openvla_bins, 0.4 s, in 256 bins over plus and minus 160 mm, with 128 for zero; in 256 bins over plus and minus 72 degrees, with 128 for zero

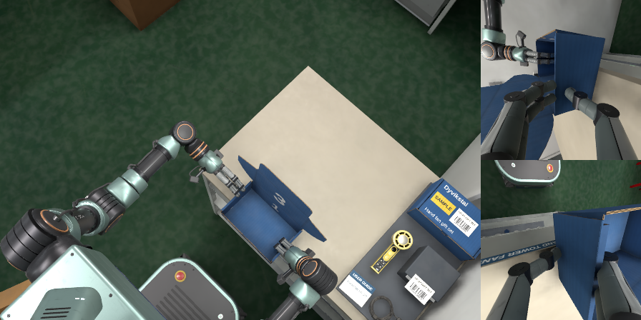R 134 273 1369, -28 -9 96, -62 -74 -25, 3, tips 0 -7 144, 12 13 145, -12 13 145. L -10 89 1369, 68 71 18, -25 0 97, 13, tips 0 15 145, 12 -15 147, -12 -15 147. Base. Camera 2234, 0 -28 -96

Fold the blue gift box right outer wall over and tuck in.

129 129 128 134 122 130 0 128 128 128 128 129 129 128 129 128 128 128 128 128 128 128 0 128 128 128 128 128 128 128 128 128 128 128 128
